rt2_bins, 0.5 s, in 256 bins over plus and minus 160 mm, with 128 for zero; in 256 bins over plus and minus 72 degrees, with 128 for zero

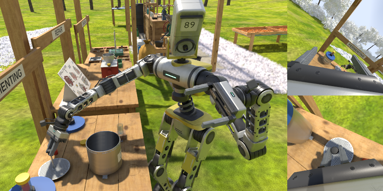R 715 -214 122, 57 9 -82, 15 -99 0, 23. L 407 399 518, 92 -39 -7, -33 -84 42, 110. Base. Camera 865 740 828, -55 -71 -44, -78 62 -3

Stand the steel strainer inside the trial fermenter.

0 128 128 145 128 128 128 255 128 128 128 128 128 128 0 128 128 128
